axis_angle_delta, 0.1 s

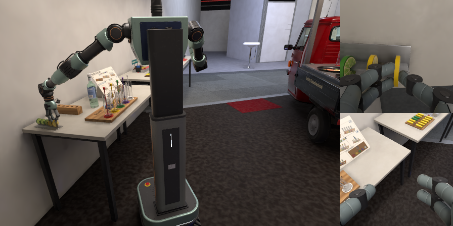R 580 -259 1298, 75 18 -64, 23 -97 0, 57, tips 0 -38 145, 12 37 146, -12 36 146. L 294 709 861, 0 0 -100, -59 -81 0, 2, tips 0 10 145, 12 -9 146, -12 -9 146. Base. Camera -1189 306 1430, 89 -26 -38, -29 -96 -2

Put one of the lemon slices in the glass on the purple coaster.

right position: 0.0 0.0 0.0; gripper: 5.8; thumb: 0.0 0.0 0.0; index: 0.0 0.0 0.0; middle: 0.0 0.0 0.0
left position: 0.1 0.0 1.0; gripper: 0.0; thumb: 0.0 -0.5 -0.2; index: 0.0 0.4 -0.1; middle: 0.0 0.4 -0.1
base: 0.0 0.0 0.0
